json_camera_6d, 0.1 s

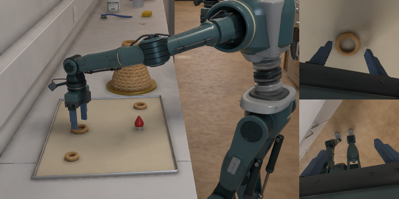R 273 -296 2000, 1 93 37, 57 -31 76, 110. L -249 77 1574, 2 93 37, 26 -36 90, 75. Base. Camera 689, -1 -93 -37
{"right": {"position": [0.273, -0.296, 2.000], "rotation": [-0.824, -0.198, 0.531, 0.567, -0.312, 0.763], "gripper": 0.110}, "left": {"position": [-0.249, 0.077, 1.574], "rotation": [-0.967, -0.080, 0.244, 0.256, -0.358, 0.898], "gripper": 0.075}, "base": [0.000, 0.000, 0.000]}

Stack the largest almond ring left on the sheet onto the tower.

{"right": {"position": [0.273, -0.296, 2.001], "rotation": [-0.824, -0.198, 0.531, 0.567, -0.312, 0.763], "gripper": 0.110}, "left": {"position": [-0.251, 0.081, 1.573], "rotation": [-0.967, -0.082, 0.243, 0.256, -0.354, 0.899], "gripper": 0.075}, "base": [0.000, 0.000, 0.000]}
